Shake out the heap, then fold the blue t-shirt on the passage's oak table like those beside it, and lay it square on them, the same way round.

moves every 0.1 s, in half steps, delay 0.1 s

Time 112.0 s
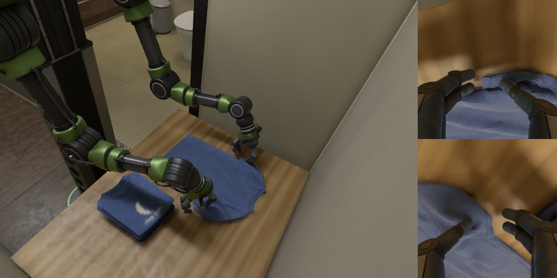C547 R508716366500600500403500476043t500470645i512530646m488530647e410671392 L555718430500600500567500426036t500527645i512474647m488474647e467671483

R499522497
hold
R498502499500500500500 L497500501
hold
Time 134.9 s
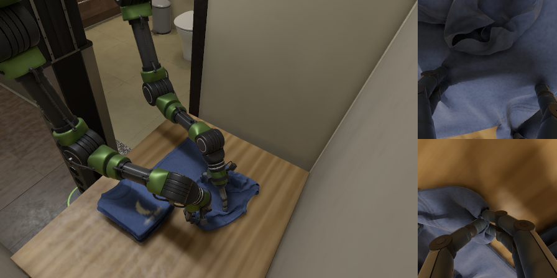C547 R507719358499600500407499464000t500491643i512501645m488501646e413670389 L523721385499600501551502414126t500581642i512433647m488433647e462669468

Lt500477507i500512502m500512502
Lt500470507i500518503m500518503
Lt500478504i500514502m500514502
Lt500490500i500506500m500506500
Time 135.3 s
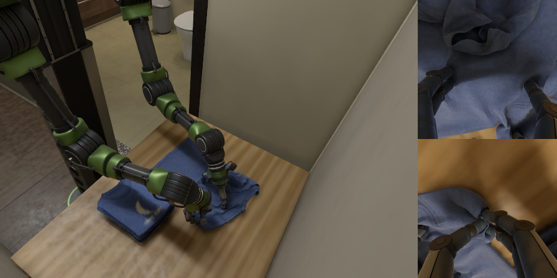C547 R507719358499600500407499464000t500491643i512501645m488501646e413670389 L523721385500600501551501414094t500557649i512446649m488446649e462669468

Lt500500499i500499499m500499499
Lt500504498i500497498m500497498
L497504501t500504498m500497498
Lt500504498i500498499m500497499
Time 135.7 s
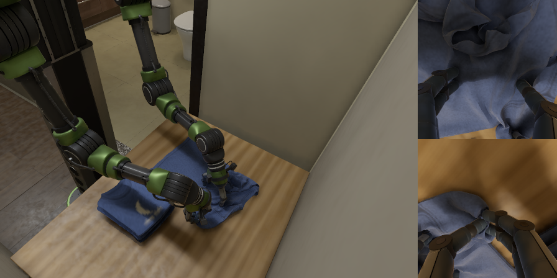C547 R507719358499600500407499464000t500491643i512501645m488501646e413670389 L523721385500600501551501414088t500554648i512449648m488448648e462669468

Lm500499499
hold
Lt500501499
Li500500499
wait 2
Lt500499500i500501500m500501500
hold
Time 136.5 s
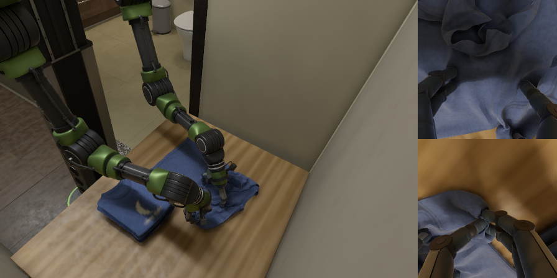C547 R507719358499600500407499464000t500491643i512501645m488501646e413670389 L523721385499600501551501414093t500557646i512447647m488447647e462669468

hold
L499478504498504499500t500498500i500502500m500502500
L499456504498506499500t500495500i500504500m500504500
L502440507498508499500
L504438508498508499500t500500499i500497500m500497500
L514440515498508499500t500502500
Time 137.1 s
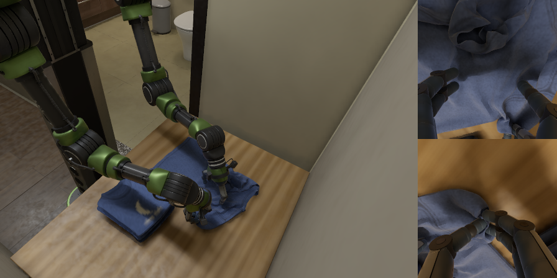C547 R507719358499600500407499464000t500491643i512501645m488501646e413670389 L523715386500600500548500412085t500553646i512451647m488450647e462669469

L514456515
Li500498500
hold
hold
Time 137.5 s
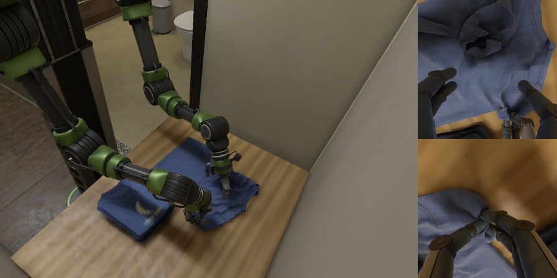C547 R507719358499600500407499464000t500491643i512501645m488501646e413670389 L525708387500600499546499411092t500556646i512446647m488446647e463669469

Lt500499500i500501500m500501500
Lt500490500i500510500m500510500
Lt500488500i500512500m500512500
Lt500488500i500512500m500512500
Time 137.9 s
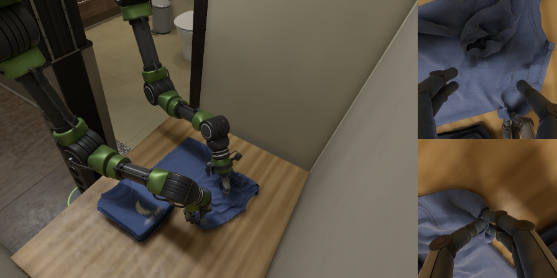C547 R507719358499600500407499464000t500491643i512501645m488501646e413670389 L525708387500600500546500411077t500548646i512454647m488454647e463668469

Lt500488500i500512500m500512500
Lt500488500i500512500m500512500
Lt500488500i500512500m500512500
Lt500491500
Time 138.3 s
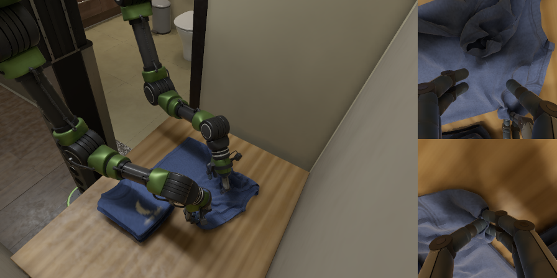C547 R507719358499600500407499464000t500491643i512501645m488501646e413670389 L525708387500600500546500411048t500533646i512468647m488468647e463668469

Lt500489497i500509498m500509498
Lt500496500i500504500m500504500
Lt500490497i500508498m500508498
Lt500502501i500499501m500499501
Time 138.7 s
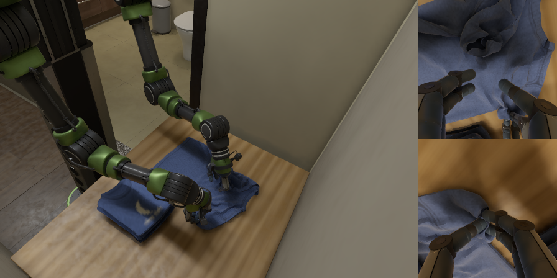C547 R507719358499600500407499464000t500491643i512501645m488501646e413670389 L525708387500600500546500411031t500524644i512476646m488476646e463668469

Lt500502501i500500501m500500501
hold
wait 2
L513488513
L528480524500502500500
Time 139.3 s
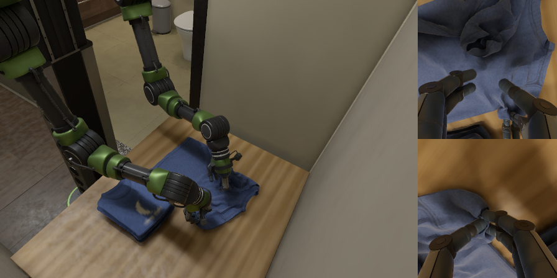C547 R507719358499600500407499464000t500491643i512501645m488501646e413670389 L525708387500600500546500411033t500526645i512476647m488476647e463668469

L539474535
L544476538500504500500
L544482538
L546490539
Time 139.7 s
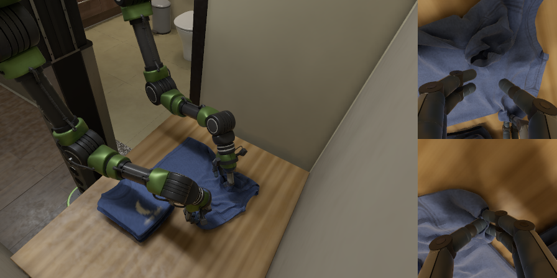C547 R507719358499600500407499464000t500491643i512501645m488501646e413670389 L531705392500600500545500411033t500526645i512476647m488476647e465668470

L550496545
L553502548
L555506549
L554510546
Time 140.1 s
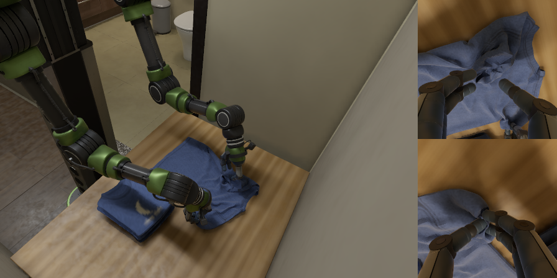C547 R507719358499600500407499464000t500491643i512501645m488501646e413670389 L540704400500600500544500410033t500526645i512476647m488476647e469667472

L548514540
L538516532
L523524520
L509534510
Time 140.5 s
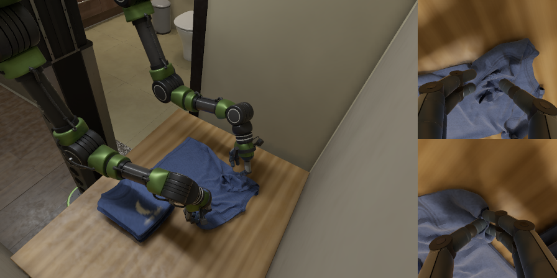C547 R507719358499600500407499464000t500491643i512501645m488501646e413670389 L548707406500600500544500410033t500526645i512476647m488476647e472667473

L500548500
L495556496
L493544495
hold
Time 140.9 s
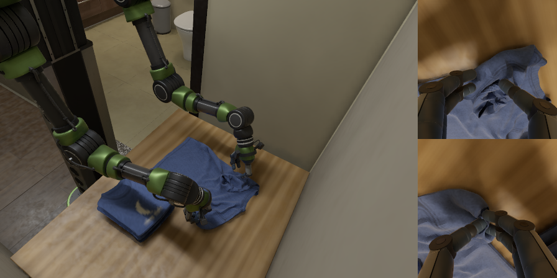C547 R507719358499600500407499464000t500491643i512501645m488501646e413670389 L548714406500600500544500410033t500526645i512476647m488476647e472667473

L498508499
hold
hold
hold
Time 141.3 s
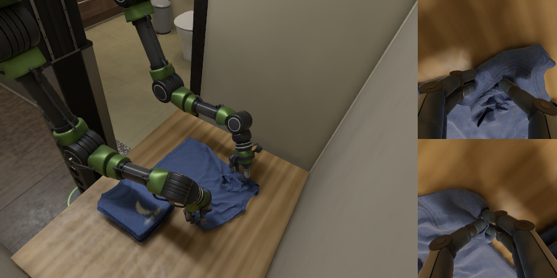C547 R507719358499600500407499464000t500491643i512501645m488501646e413670389 L548717405500600500544500410033t500526645i512476647m488476647e471667473

L491502495
L485504488
L478506484501502498500
L477504481
L475502481
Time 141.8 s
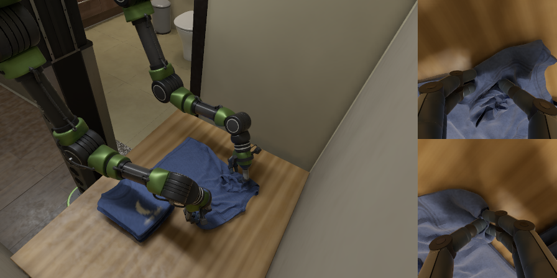C547 R507719358499600500407499464000t500491643i512501645m488501646e413670389 L546718404500600500544500410033t500526645i512476647m488476647e470668473

L475502481
L474502483
L475500481
L477500481
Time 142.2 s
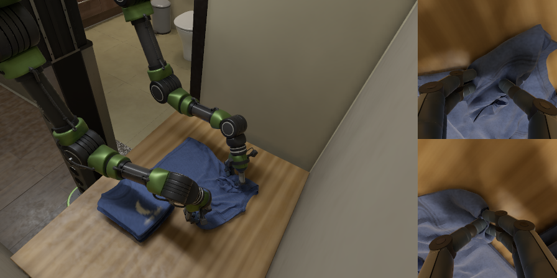C547 R507719358499600500407499464000t500491643i512501645m488501646e413670389 L543718401501600500543500410033t500526645i512476647m488476647e469668473

L477500481
L474502483
L474500483
L474500483
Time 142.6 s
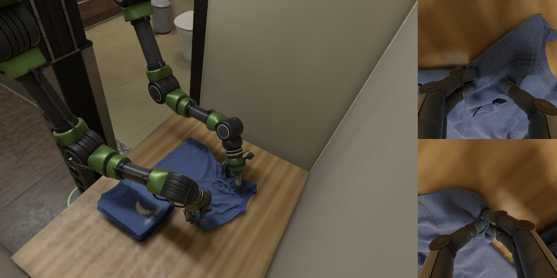C547 R507719358499600500407499464000t500491643i512501645m488501646e413670389 L539718398501600500543500410033t500526645i512476647m488476647e467668472

L474500483
L474500483
L474500483
L474500483
